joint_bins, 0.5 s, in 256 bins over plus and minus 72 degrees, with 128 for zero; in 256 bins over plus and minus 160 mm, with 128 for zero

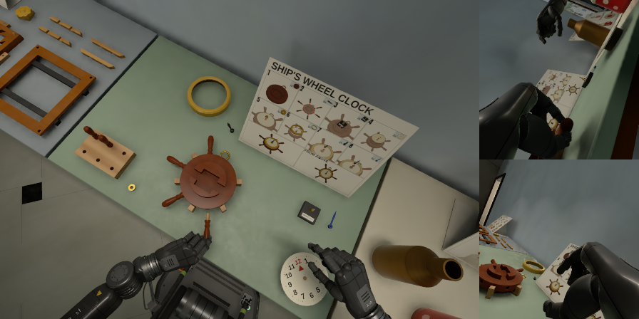R joints 40 73 -77 121 32 17 39, 355 -127 198, 23 70 -67, 52 49 70, 29, tips 15 16 124, 15 77 126, 6 44 74, -10 40 66, -22 39 60. L joints -43 14 -7 116 -54 23 29, 261 121 38, 76 -19 -62, -37 65 -66, 7, tips 16 -31 124, 16 -59 125, 6 -45 62, -10 -43 56, -22 -41 51. Torso joints 378. Base. Camera 285 68 788, 30 11 -95, 49 -87 6

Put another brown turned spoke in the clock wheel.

128 128 128 128 128 128 128 77 128 128 128 128 128 128 128 128 128 128 128 128 128 128 128 129 129 128 129 128 126 130 0 128 128 128 128 128 128 128 128 128 128 128 128 128 128 128 128 128 128 128
